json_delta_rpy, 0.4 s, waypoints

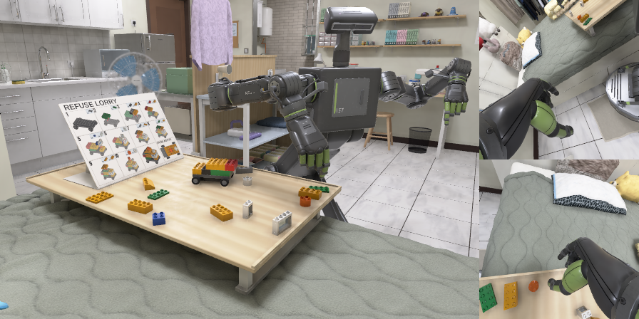R 461 -388 249, -26 23 -94, 97 9 -25, 31, tips 15 15 124, 15 78 126, 6 44 75, -10 40 66, -21 39 59. L 234 357 284, -1 0 -100, -65 76 0, 51, tips 15 -1 124, 15 -92 126, 6 -43 74, -10 -40 66, -21 -39 60. Base. Camera 1182 -875 529, -89 35 -29, 36 93 0

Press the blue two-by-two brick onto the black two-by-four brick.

{"right": {"position": {"x": -29.3, "y": -98.2, "z": -7.1}, "rotation": {"roll": -3.5, "pitch": -3.5, "yaw": -24.9}, "grip": 0.31, "thumb": {"thumb_x": 0.1, "thumb_y": 0.5, "thumb_z": -0.2}, "index": {"index_x": -0.2, "index_y": 0.6, "index_z": -0.1}, "middle": {"middle_x": -0.2, "middle_y": 0.0, "middle_z": 0.3}, "ring": {"ring_x": 0.0, "ring_y": 0.1, "ring_z": 0.8}, "little": {"little_x": 0.3, "little_y": 0.0, "little_z": 0.8}}, "left": {"position": {"x": -0.4, "y": -0.1, "z": 0.1}, "thumb": {"thumb_x": 0.0, "thumb_y": 0.4, "thumb_z": 0.0}, "index": {"index_x": 0.0, "index_y": 0.2, "index_z": 0.0}, "middle": {"middle_x": 0.0, "middle_y": -0.1, "middle_z": -0.4}, "ring": {"ring_x": 0.0, "ring_y": 0.1, "ring_z": 0.0}, "little": {"little_x": 0.6, "little_y": -0.1, "little_z": -0.7}}, "base": {"forward": -0.2, "left": -0.1, "turn_left": 0.0}}
